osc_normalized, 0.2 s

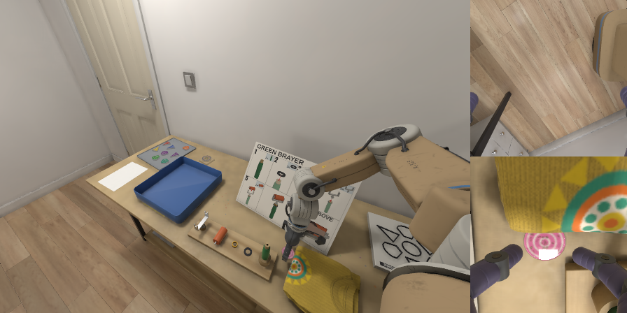R 283 -374 39, 0 0 -100, -45 89 0, 45, tips 0 -32 145, 0 29 145. L 135 616 339, 0 0 -100, 0 -100 0, 126, tips 0 75 146, 0 -74 147. Base. Head -30 35. Camera 94 -43 676, 71 -41 -58, -50 -87 0

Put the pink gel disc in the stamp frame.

[0.003, -0.020, -0.057, 0.000, 0.000, 0.000, 0.13, 0.000, -0.038, 0.010, 0.000, 0.059, 0.013, 0.000, 0.000, 0.000, 0.000, 0.000, 0.000, -1.00, 0.000, 0.000, 0.000, 0.000, 0.000, 0.000, 0.000, 0.000, 0.000, 0.000, 0.000]
